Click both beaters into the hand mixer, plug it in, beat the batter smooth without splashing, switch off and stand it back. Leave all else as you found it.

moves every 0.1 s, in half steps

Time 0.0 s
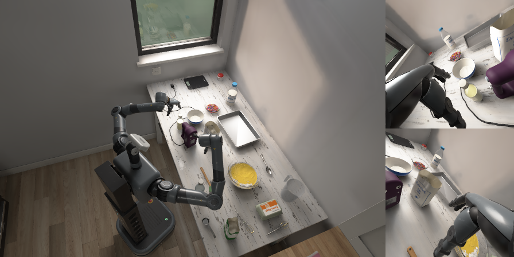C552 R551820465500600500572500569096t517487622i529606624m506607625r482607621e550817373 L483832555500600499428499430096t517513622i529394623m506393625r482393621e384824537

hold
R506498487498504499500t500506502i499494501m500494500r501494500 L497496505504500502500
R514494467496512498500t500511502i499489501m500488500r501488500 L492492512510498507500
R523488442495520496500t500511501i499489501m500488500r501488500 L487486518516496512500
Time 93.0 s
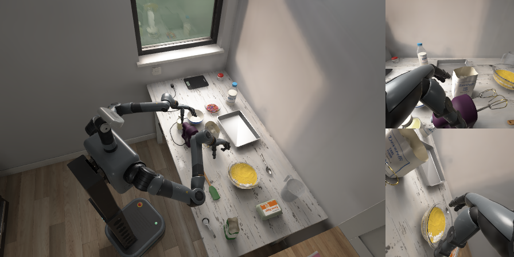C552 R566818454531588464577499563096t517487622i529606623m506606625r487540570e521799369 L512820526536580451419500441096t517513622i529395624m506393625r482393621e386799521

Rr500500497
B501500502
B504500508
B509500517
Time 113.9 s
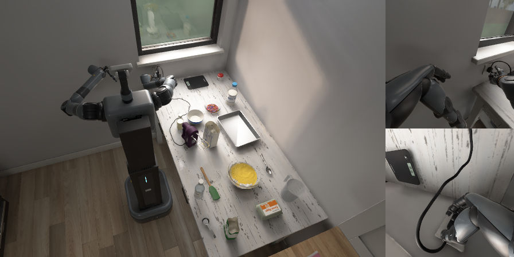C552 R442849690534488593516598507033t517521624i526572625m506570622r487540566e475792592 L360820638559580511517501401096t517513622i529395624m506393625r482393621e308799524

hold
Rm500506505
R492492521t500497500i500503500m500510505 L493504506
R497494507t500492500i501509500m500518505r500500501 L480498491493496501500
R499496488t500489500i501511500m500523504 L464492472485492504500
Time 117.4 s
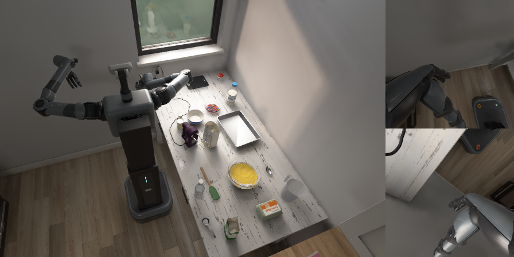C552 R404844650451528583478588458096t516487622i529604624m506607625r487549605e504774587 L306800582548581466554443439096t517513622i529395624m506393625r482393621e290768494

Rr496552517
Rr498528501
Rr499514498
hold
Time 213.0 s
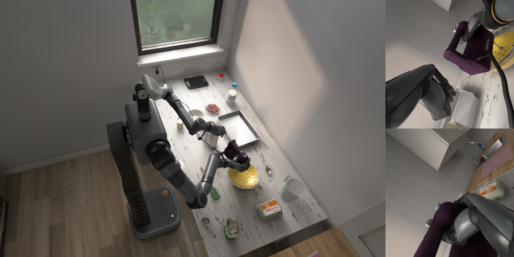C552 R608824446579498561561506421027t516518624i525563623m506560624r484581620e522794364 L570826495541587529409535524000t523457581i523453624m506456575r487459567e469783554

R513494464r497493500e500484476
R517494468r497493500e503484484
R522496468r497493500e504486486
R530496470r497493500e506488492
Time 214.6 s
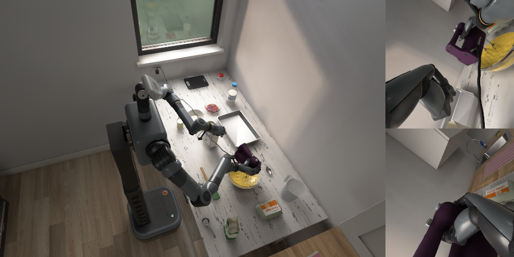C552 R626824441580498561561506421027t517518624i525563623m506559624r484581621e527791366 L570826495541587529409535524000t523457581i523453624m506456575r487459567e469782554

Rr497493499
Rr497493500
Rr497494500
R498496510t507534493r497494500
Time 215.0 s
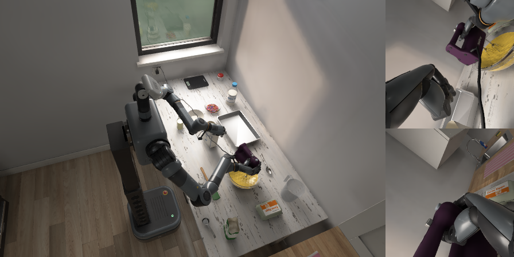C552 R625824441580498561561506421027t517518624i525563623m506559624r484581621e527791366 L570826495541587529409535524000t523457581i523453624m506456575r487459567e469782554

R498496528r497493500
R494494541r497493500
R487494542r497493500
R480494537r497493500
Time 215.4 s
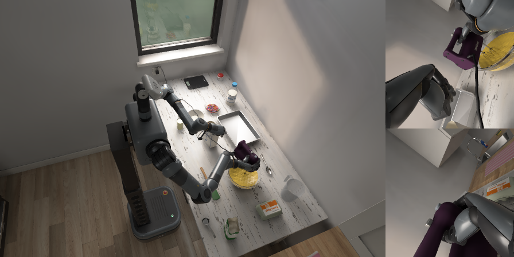C552 R625824449579498561561506421027t516518624i525563623m506560624r484581621e528793371 L571826495541587529409535524000t523457581i523453624m506456575r487459567e469782554

R475496530r497493500
R469494528r497493500e501506512
R465494523r497493500e499506506
R457494522r497493500e494508499
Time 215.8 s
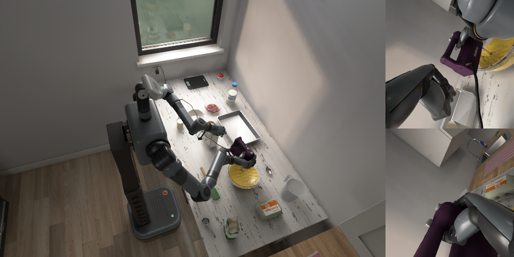C552 R619824455580498561561506421027t516518624i525563623m506560624r484581621e527794374 L570826495541587529409535524000t523457581i523453624m506456575r487459567e469783554

R447494515r497493500e488510492
R449494496r497493500e485504480
R462494469r497493500e484496464
R477496450r497493500e485490456
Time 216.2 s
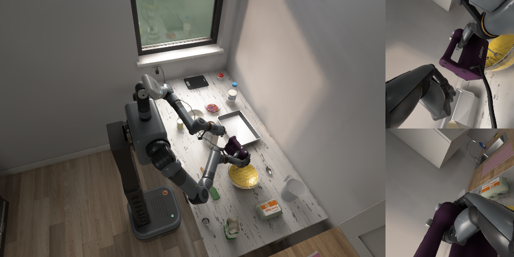C552 R609824454579498561561506421027t516518624i525563623m506560624r484581621e524795370 L570826495541587529409535524000t523457581i523453624m506456575r487459567e469782554

R492496447r497493500e491486458
R502496453r497493500e496486467
R508496460r497493500e498486472
R514496465r497493499e499486478
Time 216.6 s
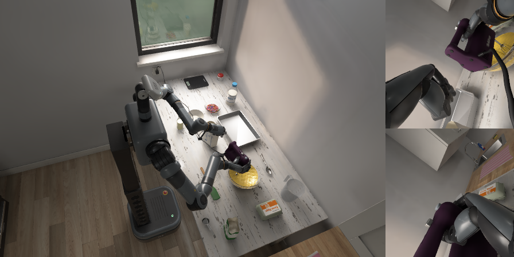C552 R609824444579498561561506421027t516518624i525563623m506560624r484581621e522793362 L570826495541587529409535524000t523457581i523453624m506456575r487459567e469783554

R519494469r497493499e503486484
R523494469r497493500e505486489
R531496471r497493500e508486493
R540496477r497493500e513488500
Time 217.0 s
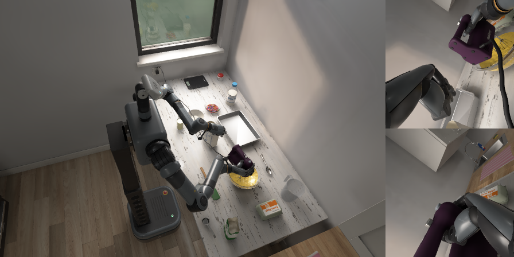C552 R615824437579497561561506421027t516518624i525563623m506560624r484581620e523790359 L570826495541587529409535524000t523457581i523453624m506456575r487459567e469782554

R549496485r497493500e520490509
R546494506r497493500e521496521
R531494532r497493500e521504536
R515494547r497493500e519508540
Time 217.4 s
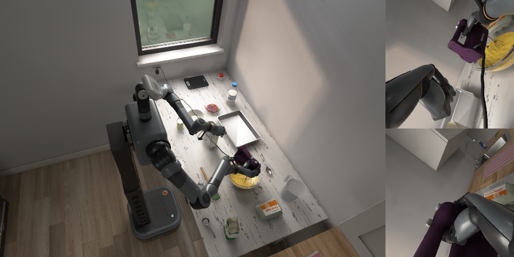C552 R624824437579497561561506421027t516518624i525563623m506560624r484581621e526790364 L571826495541587529409535524000t523457581i523453624m506456575r487459567e469782554

R503494550r497493500e513510537
R492494545r497493500e511508529
R487494538r497493500e509506524
R481494531r497493500e502508519
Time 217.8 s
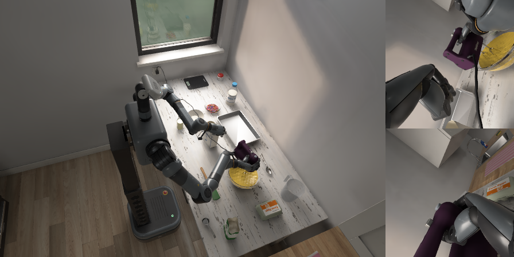C552 R625824449580498560560506421027t516518624i525563623m506560624r484581621e529792372 L570826495541587529409535524000t523457581i523453624m506456575r487459567e469783554

R475494530r497493500e499508515
R469494529r497493500e498508510
R463494527r497493500e497508507
R455494521r497493500e493510501
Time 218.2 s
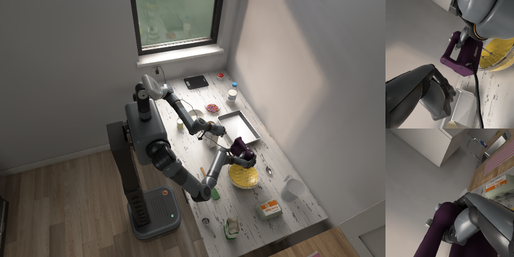C552 R619824455580498560561506421027t516518624i525563623m506560624r484581621e528794374 L570826495541587529409535524000t523457581i523453624m506456575r487459567e469782554

R447494515r497493500e488510492
R450496494r497493500e485506480
R463494467r497493500e485496462
R477496450r497493500e486490454
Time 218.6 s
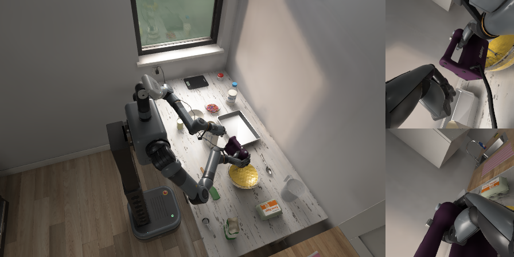C552 R609824454579498561561506421027t516518624i525563623m506560624r484582621e524795370 L570826495541587529409535524000t523457581i523453624m506456575r487459567e469783554

R491496449r497493500e491486458
R502496454r497493500e494484466
R508494460r497493500e497484474
R514496465r497493500e499486478
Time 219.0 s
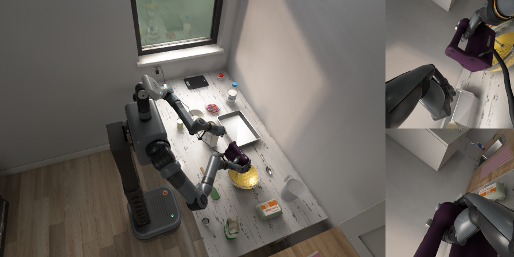C552 R609824444579498561561506421027t516518624i525563623m506560624r484582621e522792362 L570826495541587529409535524000t523457581i523453624m506456575r487459567e469782554

R519496469r497493500e503486484
R516496475r497493500e503488488
R507494486r497493500e503492495
Rr497493500e503498499
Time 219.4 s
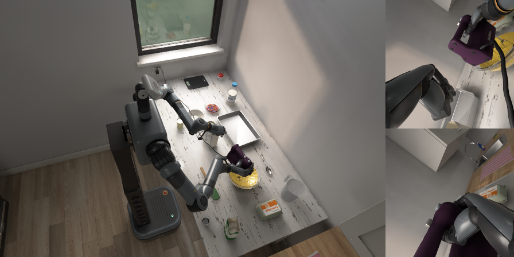C552 R613824439579498561561506421027t516518624i525563623m506560624r484581621e522790359 L570826495541587529409535524000t523457581i523453624m506456575r487459567e469782554

Rr497493500
Rr497493500
Rr497493500
Rr497493500
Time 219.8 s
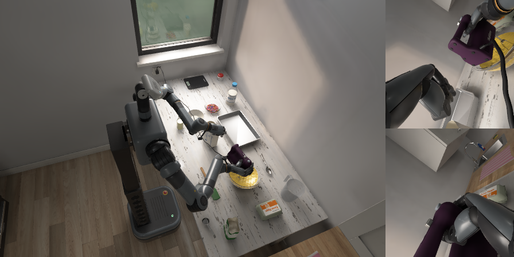C552 R613824439579498561561506421027t516518624i525563623m506560624r484581621e522790360 L570826495541587529409535524000t523457581i523453624m506456575r487459567e469782554

Rr497493500
Rr497493500
Rr497493500
Rr497493500
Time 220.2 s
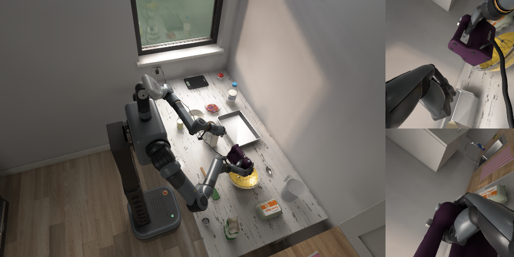C552 R613824439580498561561506421027t516518624i525563623m506560624r484581621e522790360 L570826495541587529409535524000t523457581i523453624m506456575r487459567e469782554

R508494493r497493500
R524496482r497493500
R541496479r497493500
R551496486r497493500
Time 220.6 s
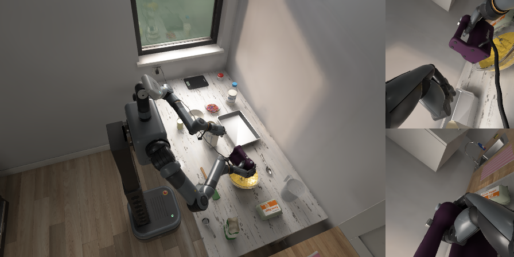C552 R618824436579498561561506421027t516518624i525563623m506560624r484581621e523790360 L570826495541587529409535524000t523457581i523453624m506456575r487459567e469782554

R546494506r497493500
R531494532r497493500
R513494548r497493500e523506540
R500494551r497493500e518506537
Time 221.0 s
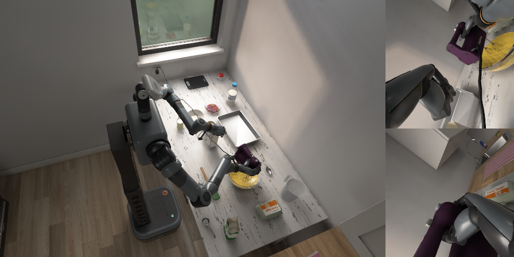C552 R626824442579497561561506421027t516518624i525563623m506560624r484581621e527791367 L571826495541587529409535524000t523457581i523453624m506456575r487459567e469783554

R492494545r497493499e510508531
R487494538r497493499e505508522
R480494533r497493500e503508517
R475494530r497493500e500506513
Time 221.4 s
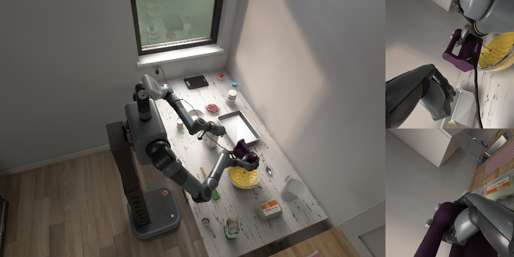C552 R624824450580498561561506421027t516518624i525563623m506560624r484581620e529793373 L570826495541587529409535524000t523457581i523453624m506456575r487459567e469783554

R469494528r497493500e498506510
R461494526r497493500e496508505
R453494520r497493500e492510498
R446494512r497493500e486510491
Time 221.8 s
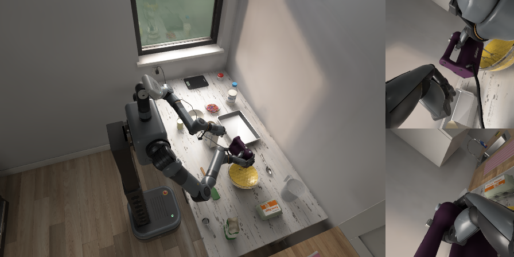C552 R616824456580498561561506421027t516518624i525563623m506560624r484581620e527795374 L570826495541587529409535524000t523457581i523453624m506456575r487459567e469783554

R451494490r497493500e484504477
R465496466r497493500e485496462
R479496450r497493500e487490456
R493496448r497493500e491486458
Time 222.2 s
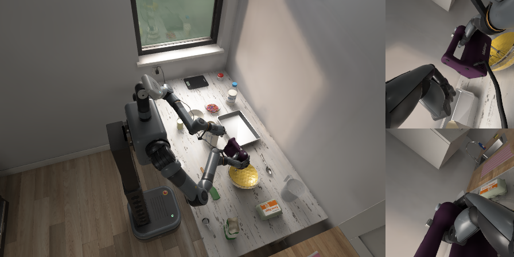C552 R608824451579498561561506421027t516518624i525563623m506560624r484582621e524794367 L570826495541587529409535524000t523457581i523453624m506456575r487459567e469782554

R503496455r497493500e496484467
R508496460r497493500e498484472
R514494465r497493500e499486478
R519494469r497493500e503486484
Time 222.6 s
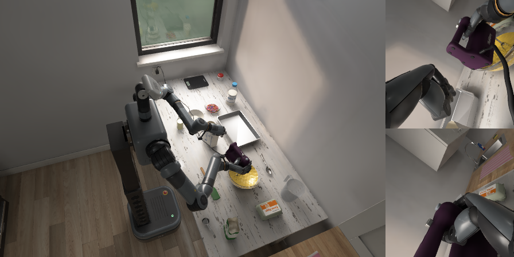C552 R610824442579498561561506421027t516518624i525563623m506560624r484582621e522792361 L570826495541587529409535524000t523457581i523453624m506456575r487459567e469783554

R525494470r497493500e505486489
R533496471r497493500e508486493
R542496478r497493500e513488500
R548496487r497493500e517492510
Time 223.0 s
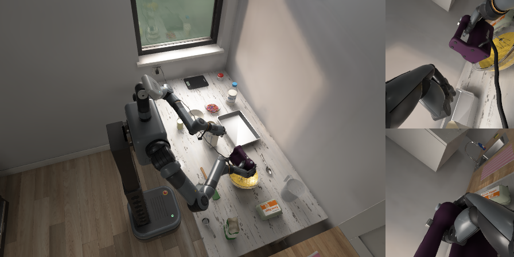C552 R618824436579497561561506421027t516518624i525563623m506560624r484582621e524789360 L570826495541587529409535524000t523457581i523453624m506456575r487459567e469783554

R543494507r497493500e520498523
R530494534r497493500e522504537
R513494548r497493500e519508540
R501494549r497493500e514508535
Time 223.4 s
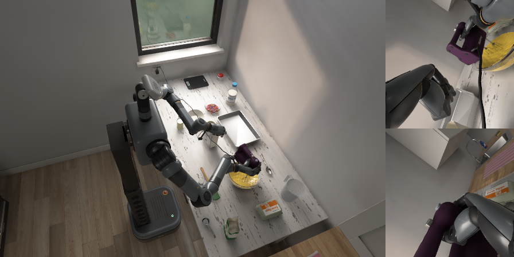C552 R626824442579497561561506421027t516518624i525563623m506560624r484581621e528790367 L571826495541587529409535524000t523457581i523453624m506456575r487459567e469782554

R491494542r497493500e509508528
R485494537r497493500e506508525
R480494533r497493500e502508519
R477494531r497493500e501508516
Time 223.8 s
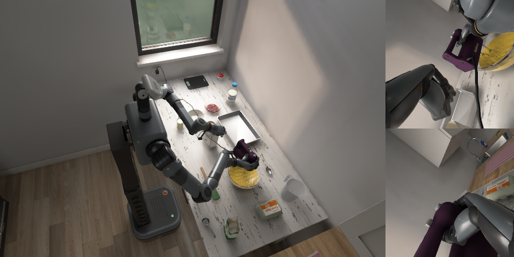C552 R623824451580498561561506421027t516518624i525563623m506560624r484581621e529792373 L570826495541587529409535524000t523457581i523453624m506456575r487459567e469782554

R469494528r497493500e499508511
R463494527r497493500e497510507
R453494520r497493500e492510498
R445494514r497493500e488508492
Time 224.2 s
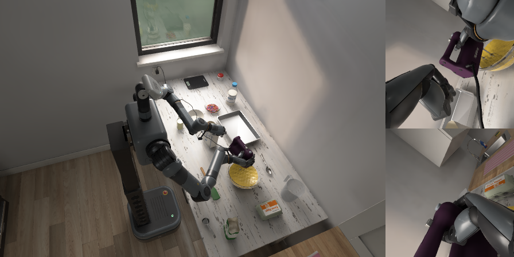C552 R616824456580498561561506421027t516518624i525563623m506560624r484581621e527795374 L570826495541587529409535524000t523457581i523453624m506456575r487459567e469783554

R450496490r497493500e486504478
R464496463r497493500e485496462
R482496449r497493500e487490456
R493494450r497493500e490486460
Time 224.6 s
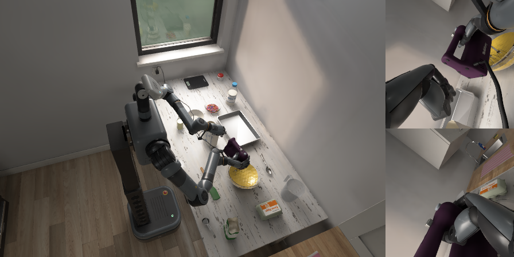C552 R608824451579498561561506421027t516518624i525563623m506560624r484582621e524794367 L570826495541587529409535524000t523457581i523453624m506456575r487459567e469782554

R502496454r497493500e496486467
R507496461r497493500e499484473
R514496465r497493500e500486480
R519494469r497493500e501486483
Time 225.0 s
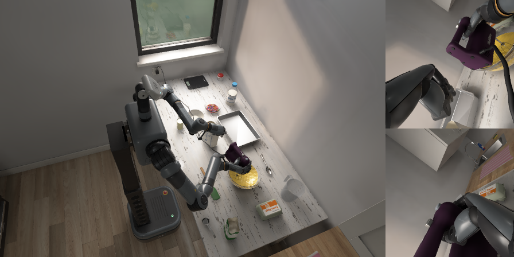C552 R610824442579497561561506421027t516518624i525563623m506560624r484582621e523791361 L570826495541587529409535524000t523457581i523453624m506456575r487459567e469783554

R516494476r497493500e502490490
Rr497493500e503494495
R500496496r497493500
Rr497493500
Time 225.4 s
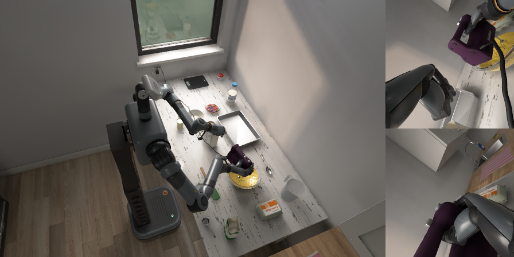C552 R613824439579498561561506421027t516518624i525563623m506560624r484582621e523790359 L570826495541587529409535524000t523457581i523453624m506456575r487459567e469783554

Rr497493500
Rr497493500
Rr497493500
Rr497493500
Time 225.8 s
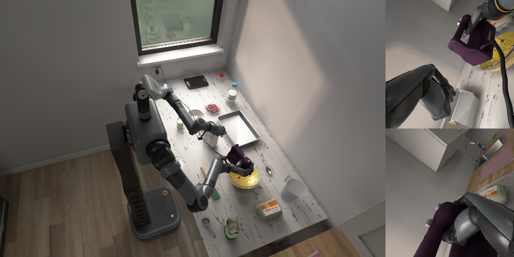C552 R613824439579498561561506421027t516518624i525563623m506560624r484581621e523790359 L570826495541587529409535524000t523457581i523453624m506456575r487459567e469783554

Rr497493500
Rr497493500
Rr497493500
Rr497493500
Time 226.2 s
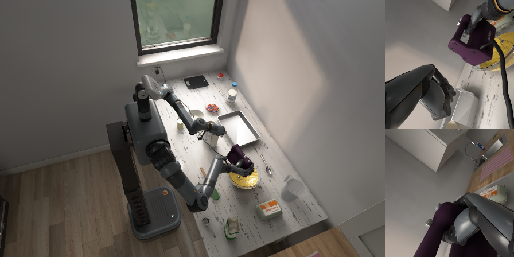C552 R613824439579498561561506421027t516518624i525563623m506560624r484581621e523790359 L570826495541587529409535524000t523457581i523453624m506456575r487459567e469783554

Rr497493500
Rr497493500
Rr497493500
Rr497493500
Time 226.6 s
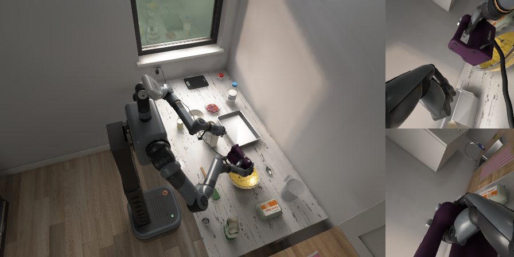C552 R613824439579498561561506421027t516518624i525563623m506560624r484581621e523790359 L570826495541587529409535524000t523457581i523453624m506456575r487459567e469783554

Rr497493500
Rr497493500
R504494497r497493500 L500492496498500499500
R518496486r497493500 L510476489490502498500
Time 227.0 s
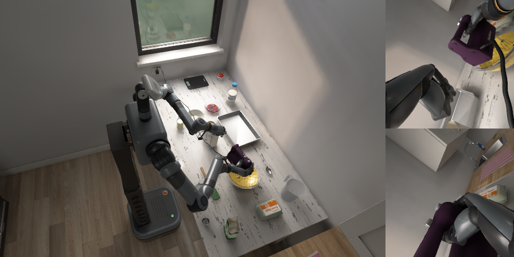C552 R613824439579498561561506421027t516518624i525563623m506560624r484581621e523790359 L571826495541587528409535524000t523457581i523453624m506456575r487459567e469783554

R534496480r497493500 L521458479481504498500
R548496483r497493500 L531442471473506496500e517484501
R549496499r497493500 L539430465468508494500
R537496524r497493500 L541426464466508493500
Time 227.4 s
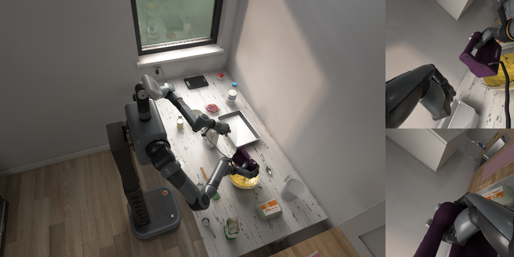C552 R623824436579497561561506421027t516518624i525563623m506560624r484581621e525789362 L577814488545589510412542520000t523457581i523453624m506456575r487459567e472780554

R516496545r497493500e522506539 L543430460465508495500
R494498550r497493500e514508535 L545440451465508495500
R478500543r497493500e506510525 L550454440466508493500
R471502528r497493499e499512515 L555472426466506493500
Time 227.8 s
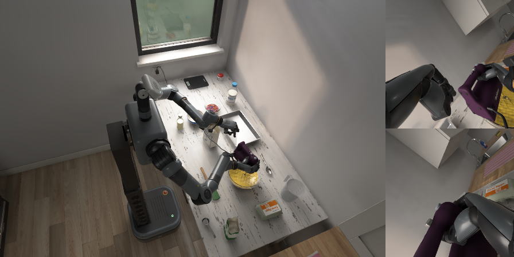C552 R623825446580498561561506421027t517518625i525563623m506560624r484581621e528791369 L588802477548587484414550514000t523457581i523453624m506456575r487459567e479780549

R471502515r497493499e496508505 L556486418468506494500
R474500503r497493500e494504495 L557494416471506495500
R478498496r497493500e494502490 L554500424474506494500
R483498490r497493500e496498485 L544504435478504494500
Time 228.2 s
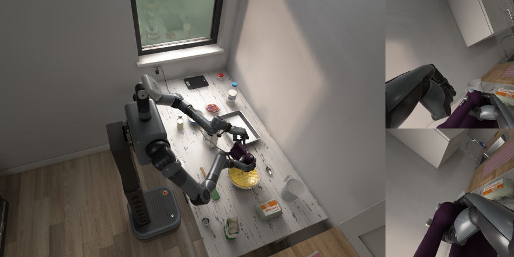C552 R618825448580498561561506421027t517518625i525563623m506560624r484581621e526793369 L601800459549579463416555506000t523457581i523453624m506456575r487459567e488786535

R488498488r497493500 L534510447484502497500
Rr497493500 L523522460490502498500
R496498498r497493500 L516530470
Rr497493500 L509530480
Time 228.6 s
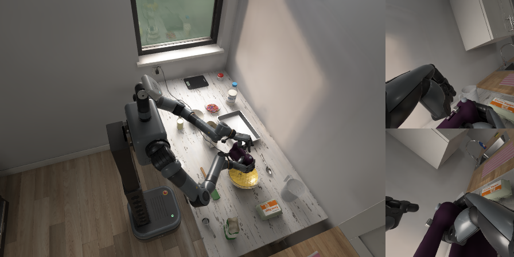C552 R617825446579498561561506421027t517518625i525563623m506560624r484581621e526792367 L608803449550575456417556503000t523457581i523453624m506456575r487459567e491791523

Rr497493500 L506528487
Rr497493500 L501524494
Rr497493500 L496520498
Rr497493500 L496518503
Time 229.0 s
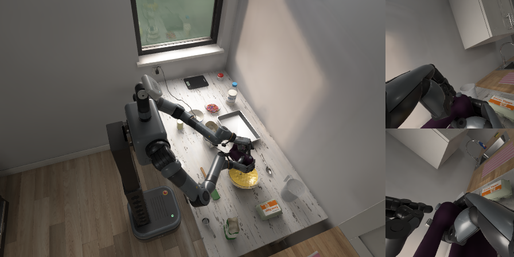C552 R617825446579498561561506421027t517518625i525563623m506560624r484581621e526792367 L609808447550575456417556502000t523457581i523453624m506456575r487459567e490794519

Rr497493500 L496514505
Rr497493500 L493508510
Rr497493500 L491502514
Rr497493500 L491498515
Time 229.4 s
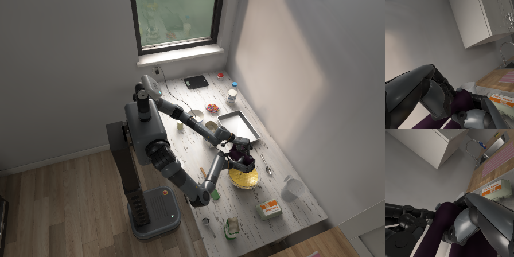C552 R617825446579498561561506421027t517518625i525563623m506560624r484581621e526792367 L608811449550575456418557502000t523457581i524452624m506456575r487459567e489795519

Rr497493500 L490500517
Rr497493500 L489500515
Rr497493500 L489500515
Rr497493500 L491500515
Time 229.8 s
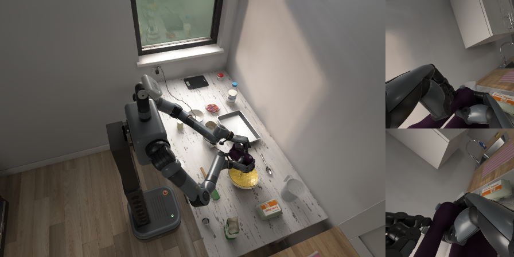C552 R617825446579498561561506421027t517518625i525563623m506560624r484581621e526792367 L606811452550575456418557502000t523457581i524452624m506456575r487459567e487796523

Rr497493500 L491500514
Rr497493500
Rr497493500
Rr497493500
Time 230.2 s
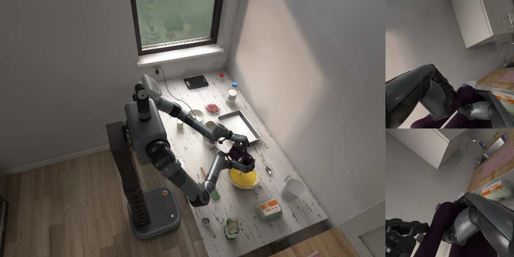C552 R617825446579498561561506421027t517518625i525563623m506560624r484581621e526792367 L605811454550575456418557502000t523457581i524452624m506456575r487459567e486796524

Rr497493500
Rr497493500 L498490499
Rr497493500 L496470498e509482518
Rr497493500 L489452508498498499500e507476532
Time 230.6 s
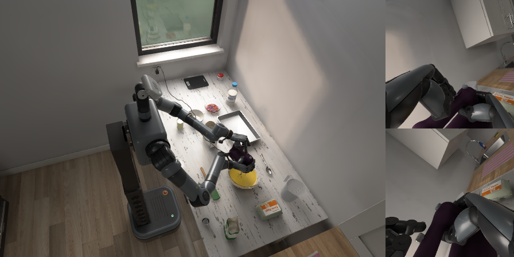C552 R617825446579498561561506421027t517518625i525563623m506560624r484581621e526792367 L605808454550575456417556502000t523457581i523453624m506456575r487459567e487794526

Rr497493500 L473446529497494501500e490478549
Rr497493500 L454452551497490505500e472486560
Rt506534492r497493500 L444468568497486507500e455494563
Rr497493499 L437482577497484507500
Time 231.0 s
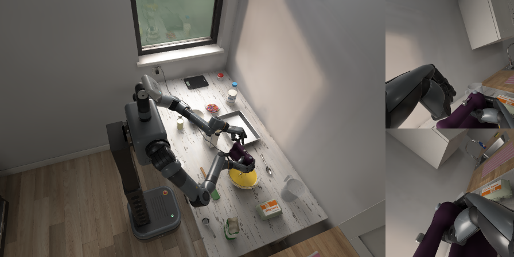C552 R617825446579498561561506421027t517518625i525563623m506560624r484581621e526792367 L596799464551575458416554495000t523457581i523453624m506456575r487459567e481791538

Rr497493499 L438486581498484508500
R498490499r497493500 L440488576498486508500
R498470499r497494500 L446488568497486507500e445488547
R501448498r497493500 L454490556497488505500
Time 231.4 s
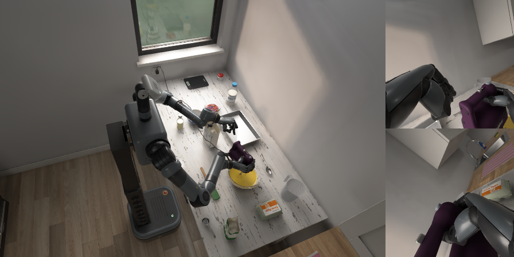C552 R617824446579498561561506421027t516518624i525563623m506560624r484582621e526792366 L584797481551577462414549484000t523457581i523453624m506456575r487459567e468790549

R500434500r497493500 L463490542500492504500
R496432498r497493500 L474494527501494503500
R496430498r497493500e511472481 L487496514
R498432499r497493500e512472484
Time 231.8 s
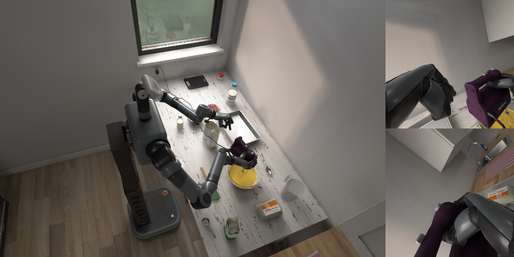C552 R617810446580498561561506421027t516518624i525563623m506560624r484582621e528787362 L578795487551578465414547480000t523457581i523453624m506456575r487459567e462789553

R500434500r497493500e511474485 L498500499
R501434498r497493500e511474485
R498432499r497493500e510474487
R496438500r497493500e510476489
